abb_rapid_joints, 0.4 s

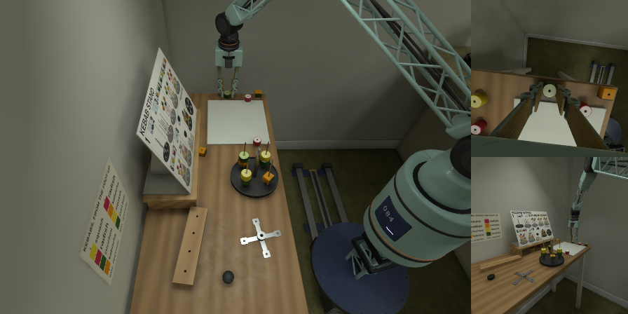R joints 58 58 78 0 45 45, 524 -794 29, 0 0 -100, -97 23 0, 35. Torso joints 158. Base. Camera 821 286 874, -20 -61 -77, -96 26 5
MoveAbsJ [58.0,58.1,77.5,-0.2,44.6,45.2], vmax, fine, tool0;
g_MoveTo 35.1;
Set_torso [157.7];
Set_base [0.0,0.0,0.0];

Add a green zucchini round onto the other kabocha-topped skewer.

MoveAbsJ [57.4,53.8,80.8,-0.2,45.4,42.5], vmax, fine, tool0;
g_MoveTo 1.0;
Set_base [0.1,0.1,0.0];
